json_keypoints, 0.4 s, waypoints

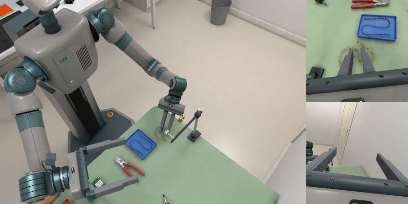R 645 -258 457, 58 81 -11, 81 -56 18, 128. L 557 66 31, 10 -66 -75, -99 -15 0, 24. Camera 884 -409 1118, -36 45 -82, 82 57 -5
{"right": {"points": [574.9, -354.2, 470.4, 584.9, -216.3, 443.1, 704.6, -299.0, 470.2]}, "left": {"points": [544.4, 145.1, 120.2, 535.1, 62.8, 30.6, 578.4, 69.6, 30.6]}}

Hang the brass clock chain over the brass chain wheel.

{"right": {"points": [574.9, -354.1, 470.4, 584.9, -216.1, 443.0, 704.6, -298.8, 470.3]}, "left": {"points": [544.3, 137.8, 104.2, 536.2, 55.4, 14.6, 579.4, 62.7, 14.7]}}
